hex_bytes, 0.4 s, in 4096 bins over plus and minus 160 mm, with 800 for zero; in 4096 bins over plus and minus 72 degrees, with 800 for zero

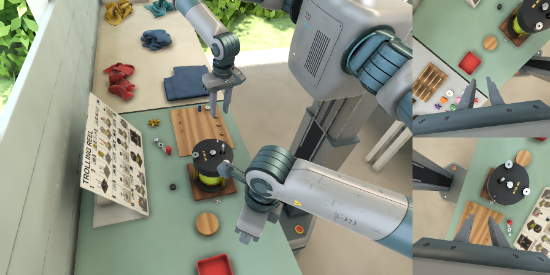R 69 637 706, 0 100 0, -89 0 -45, 42. L 121 609 243, 0 100 0, 44 0 90, 31. Base. Camera 874, 2 74 67, 100 -3 0

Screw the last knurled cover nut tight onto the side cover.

56265D9507FB7FE323AB8800800800800800800C26800800800
